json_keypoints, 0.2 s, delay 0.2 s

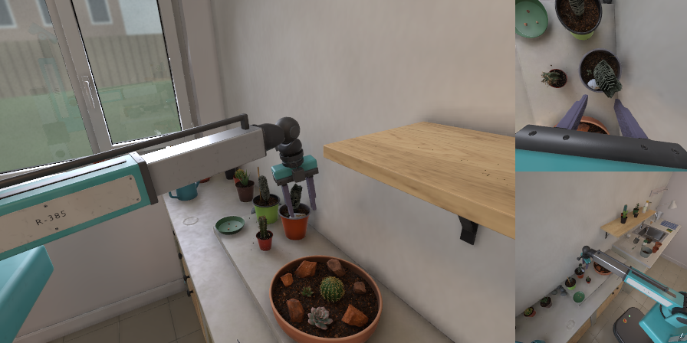R 840 254 142, 16 3 -99, 99 -6 16, 63. Camera 525 -492 606, 22 90 -37, 96 -27 -8
{"arm": {"points": [820.6, 250.7, 260.2, 798.5, 256.4, 135.3, 880.5, 251.2, 148.2]}}

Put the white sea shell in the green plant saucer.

{"arm": {"points": [812.6, 260.9, 243.9, 819.6, 260.0, 117.1, 896.0, 251.0, 148.7]}}
